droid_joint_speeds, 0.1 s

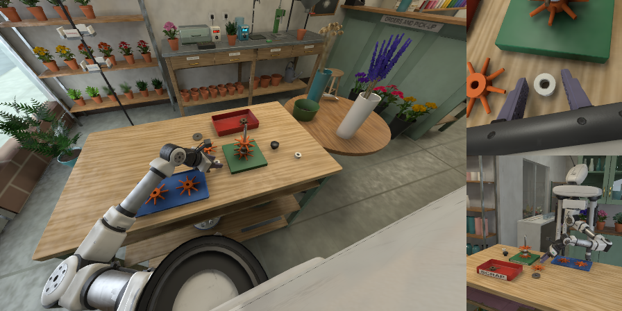R joints -69 66 89 124 95 62 21, 682 -115 21, 22 -67 -71, -95 -32 0, 48. Torso joints 631. Base. Camera 243 -28 560, 62 -24 -75, -36 -93 0

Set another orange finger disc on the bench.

[0.04, 0.11, -0.16, 0.04, -0.13, 0.07, -0.08, 0.56, 0.000, 0.000, 0.000, 0.00]
